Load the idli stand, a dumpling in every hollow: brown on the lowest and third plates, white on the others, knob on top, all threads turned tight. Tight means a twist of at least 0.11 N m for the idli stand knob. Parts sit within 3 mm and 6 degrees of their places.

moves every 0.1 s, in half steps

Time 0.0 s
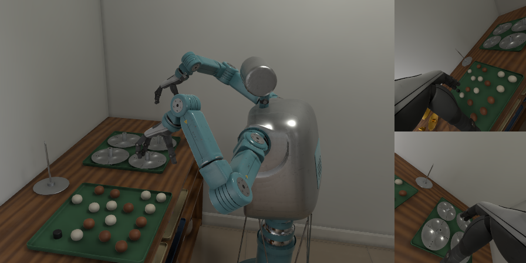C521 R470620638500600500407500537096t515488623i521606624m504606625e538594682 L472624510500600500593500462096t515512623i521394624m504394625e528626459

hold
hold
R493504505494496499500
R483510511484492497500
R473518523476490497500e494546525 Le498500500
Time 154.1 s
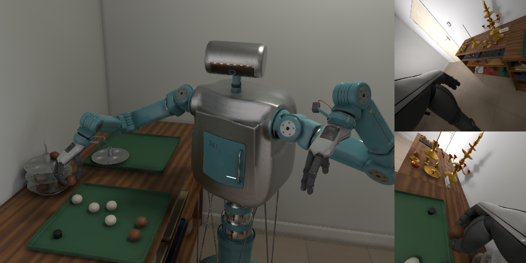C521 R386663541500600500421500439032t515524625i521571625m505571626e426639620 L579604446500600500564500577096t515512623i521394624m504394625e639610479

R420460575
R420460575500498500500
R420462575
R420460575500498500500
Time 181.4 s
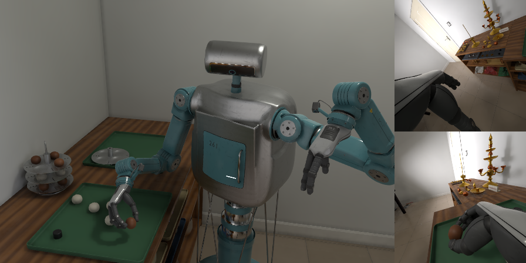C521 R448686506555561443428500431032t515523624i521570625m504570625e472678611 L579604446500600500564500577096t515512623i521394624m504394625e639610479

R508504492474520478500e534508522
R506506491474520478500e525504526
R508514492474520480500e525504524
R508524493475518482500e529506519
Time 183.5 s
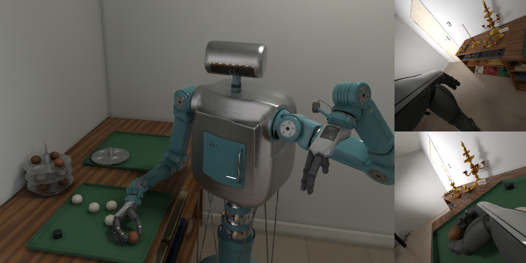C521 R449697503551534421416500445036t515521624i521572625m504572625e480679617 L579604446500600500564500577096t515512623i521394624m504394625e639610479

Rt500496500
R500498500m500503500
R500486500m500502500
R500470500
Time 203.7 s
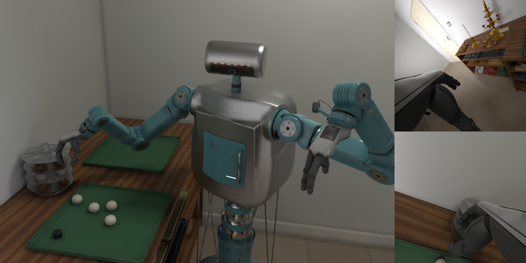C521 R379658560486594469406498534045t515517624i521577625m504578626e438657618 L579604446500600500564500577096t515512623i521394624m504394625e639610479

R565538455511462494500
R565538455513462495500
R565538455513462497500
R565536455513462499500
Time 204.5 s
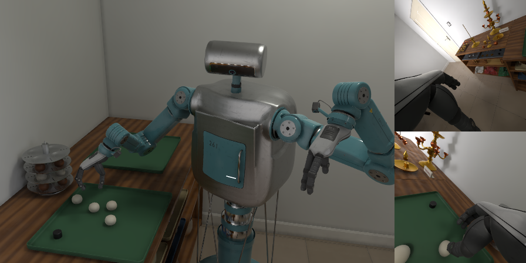C521 R407675542502599486402499479045t515517624i521577625m504578626e444662617 L579604446500600500564500577096t515512623i521394624m504394625e639610479

R565536455512462503500
R567538455511464505500e505506485
R567538455511464505500
R560534458511466505500
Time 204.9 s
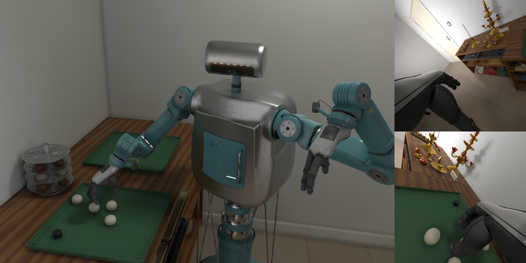C521 R421683532502600495411499454045t515517624i521577625m504578626e445664613 L579604446500600500564500577096t515512623i521394624m504394625e639610479

R546526469507474504500
R529516480505484503500
R514508491502492500500
R505502497
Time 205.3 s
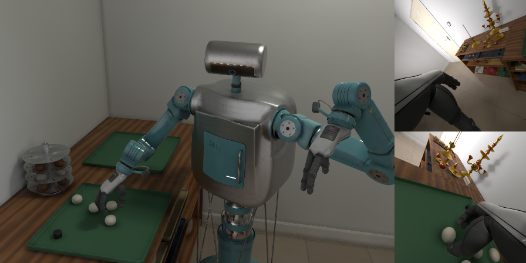C521 R428686528500600500418500442045t515517624i521577625m504578626e447665610 L579604446500600500564500577096t515512623i521394624m504394625e639610479

hold
hold
R494510499
R491522496
R489538494
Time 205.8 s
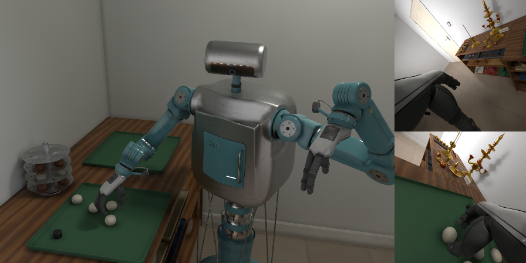C521 R427689527500600500418500442045t515517624i521577625m504578626e447665611 L579604446500600500564500577096t515512623i521394624m504394625e639610479

R490548492t500503500i500498500m500497500
R493544494t500505500i500496500m500495500
R496532499t500505500i500496500m500495500
R500516500t500504500i500496500m500495500
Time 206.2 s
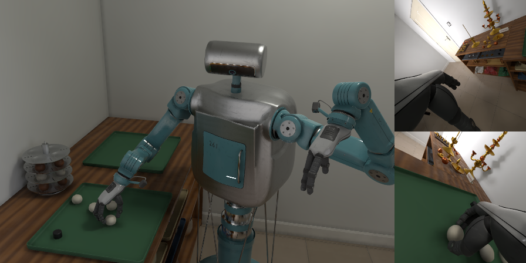C521 R425697526500600500418500442038t515520624i521574625m504573625e449667612 L579604446500600500564500577096t515512623i521394624m504394625e639610479

Rt500504500i500496500m500495500
R500502500t500501500i500500501m500499500
Rt500504499i500498499m501499499
Ri500498499
R500498500t500506499i500496499m500497499
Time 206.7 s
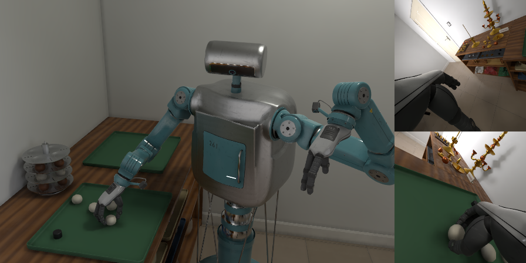C521 R425698526500600500418500442035t515522624i521572625m504572625e449667612 L579604446500600500564500577096t515512623i521394624m504394625e639610479

R500486500
R498468502
R492442510500502500500
R483424523500504500500
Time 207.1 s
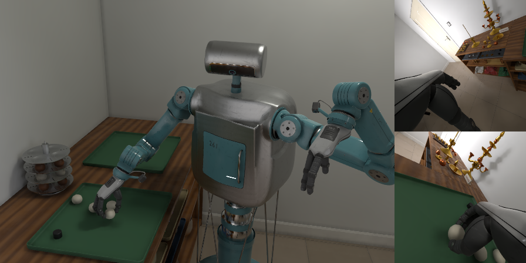C521 R425691527500600500418500443034t515522624i521571625m504571625e447665611 L579604446500600500564500577096t515512623i521394624m504394625e639610479

R468424544500510500500
R453434563500514500500e468468536
R445448576502516500500
R439456581502516500500
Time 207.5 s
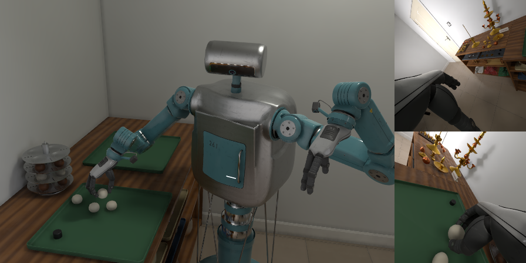C521 R415676541500600500413500451033t515523624i521571625m504571625e441660618 L579604446500600500564500577096t515512623i521394624m504394625e639610479

R439462583500518498500
R439464583500518500500
R439464583500518500500
R437464584502518500500
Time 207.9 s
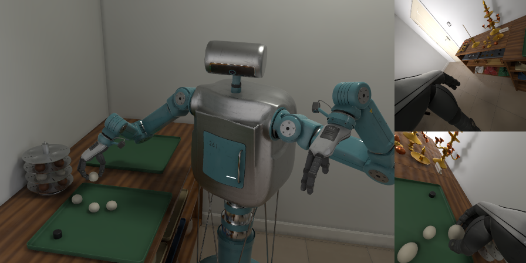C521 R402668559500600499407500463033t515523624i521571625m504571625e439653631 L579604446500600500564500577096t515512623i521394624m504394625e639610479

R437466584502518500500
R439466583500518500500
R439464583500518500500
R438464585502518500500
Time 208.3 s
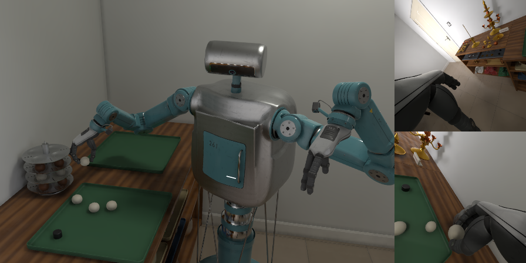C521 R389661576500600499403500475032t515523624i521571625m504570625e439647641 L579604446500600500564500577096t515512623i521394624m504394625e639610479

R437466582502516500500
R435466580502518500500
R430466577500518500500
R425468574500520500500
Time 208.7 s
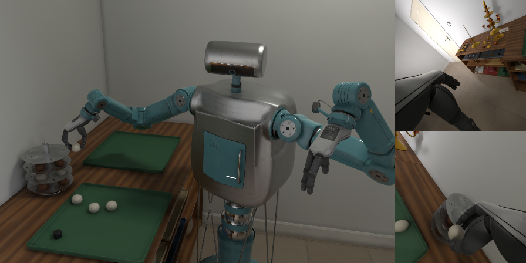C521 R375654593501600499401501488032t515523624i521571625m504570625e438642646 L579604446500600500564500577096t515512623i521394624m504394625e639610479

R416474564502520502500
R409478552502522502500
R405484532502520500500
R408490517500518500500
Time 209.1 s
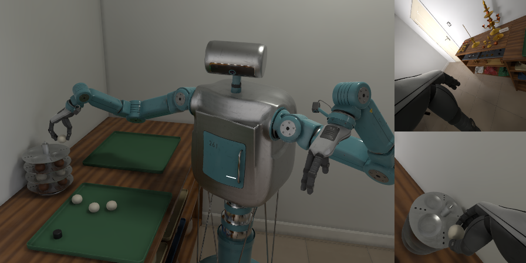C521 R356650603502600500400502502032t515523624i521571625m504570625e432634644 L579604446500600500564500577096t515512623i521394624m504394625e639610479

R429496505502514502500
R453500498502510502500
R477500495
hold
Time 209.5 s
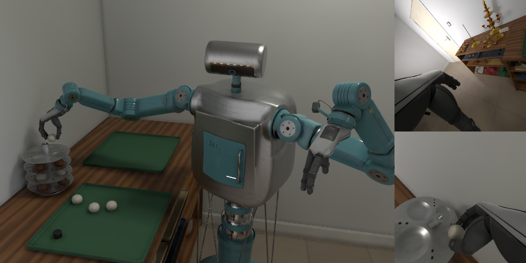C521 R347650603501600500400501508032t515523624i521571625m504570625e428629638 L579604446500600500564500577096t515512623i521394624m504394625e639610479

hold
R502500498500500502500t501504500
hold
R500500500
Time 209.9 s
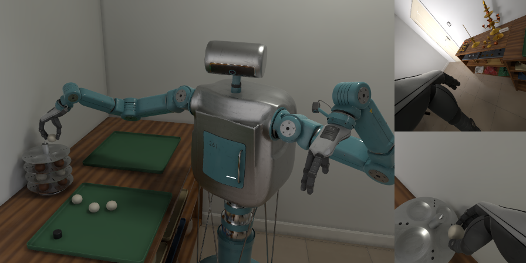C521 R347650603500600500400500508032t515523624i521571625m504570625e428629638 L579604446500600500564500577096t515512623i521394624m504394625e639610479

R500506500
R500514500
R500526500
R500538500
